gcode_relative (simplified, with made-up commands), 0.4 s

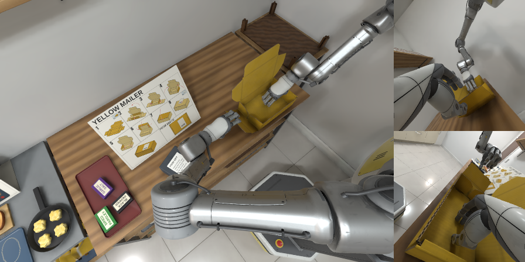R 523 -131 19, 11 1 -99, 6 100 2, 32, tips 15 26 134, 25 75 135, 6 75 135, -12 76 132. L 509 165 122, 9 -69 -72, 0 73 -69, 42, tips 15 -27 133, 25 -82 135, 6 -87 135, -11 -88 131. Base. Camera 258 496 916, 37 -22 -90, -59 -80 -5

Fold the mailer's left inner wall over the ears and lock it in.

T1 G91 G1 X0.0 Y0.4 Z0.0 A0.0 B0.0 C0.0 S41.2
T2 G91 G1 X-2.2 Y16.1 Z-24.3 A0.6 B-1.9 C0.1 S55.2
T2 M100 (thumb) -0.7 7.5 0.7
T2 M100 (index) 0.0 -2.8 0.0
